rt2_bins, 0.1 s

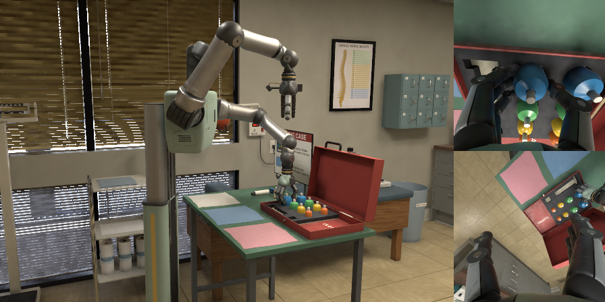R 483 -50 533, 0 0 -100, 0 100 0, 126, tips 0 -75 145, 23 74 147, 0 74 147, -23 74 147. L 482 306 55, 0 1 -100, 85 53 1, 51, tips 0 37 145, 23 -24 146, 0 -32 146, -23 -20 147. Base. Camera 503 -1680 631, -17 97 -15, 99 17 0

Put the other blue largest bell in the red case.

0 128 128 128 128 128 128 0 128 128 128 128 128 128 128 128 128 128 128 128 128 128 127 128 128 128 182 128 128 128 128 128 128 128 128 128 128 128 128 128 128 128
